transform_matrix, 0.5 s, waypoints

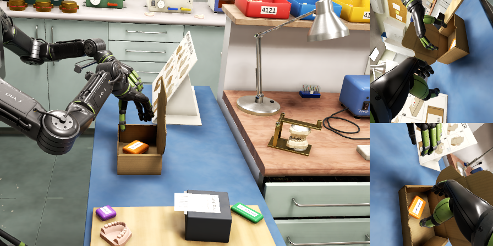R 513 25 112, 11 -8 -99, 65 76 1, 86, tips 15 -4 124, 21 97 125, 4 97 125, -12 98 122, -27 97 106. L 506 218 127, 52 -3 -86, -39 88 -27, 42, tips 15 -18 124, 21 -75 125, 4 -75 125, -13 -76 121, -28 -78 109. Base. Camera 457 -1359 778, 15 89 -43, 99 -13 8
right matrix: -0.753 0.649 0.108 0.513 0.644 0.760 -0.084 0.025 -0.136 0.006 -0.991 0.112; gripper: 0.086; thumb: 0.015 -0.004 0.124; index: 0.021 0.097 0.125; middle: 0.004 0.097 0.125; ring: -0.012 0.098 0.122; little: -0.027 0.097 0.106
left matrix: -0.759 -0.395 0.517 0.506 -0.477 0.878 -0.030 0.218 -0.442 -0.269 -0.855 0.127; gripper: 0.042; thumb: 0.015 -0.018 0.124; index: 0.021 -0.075 0.125; middle: 0.004 -0.075 0.125; ring: -0.013 -0.076 0.121; little: -0.028 -0.078 0.109
base: 0.000 0.000 0.000

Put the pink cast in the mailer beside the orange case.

right matrix: -0.715 0.691 0.103 0.477 0.685 0.723 -0.091 -0.159 -0.138 0.006 -0.990 0.131; gripper: 0.088; thumb: 0.015 -0.005 0.124; index: 0.021 0.098 0.125; middle: 0.004 0.098 0.125; ring: -0.012 0.099 0.122; little: -0.028 0.098 0.106
left matrix: -0.759 -0.395 0.517 0.506 -0.477 0.879 -0.029 0.217 -0.443 -0.269 -0.855 0.127; thumb: 0.014 -0.017 0.124; little: -0.027 -0.078 0.109
